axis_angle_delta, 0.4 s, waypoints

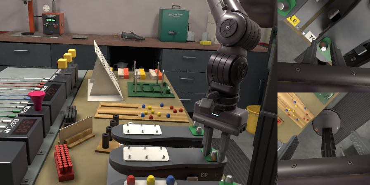R 376 23 589, 0 0 -100, 0 -100 0, 110. L -65 691 153, 0 0 -100, 99 -12 0, 27. Base. Camera -238 1269 487, 54 -78 -32, -81 -58 5

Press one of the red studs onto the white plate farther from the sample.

right position: 0.0 0.0 0.0
left position: 0.8 -0.7 3.5; rotation: 0.01 -0.03 1.00 5.6
base: 0.0 0.0 0.0
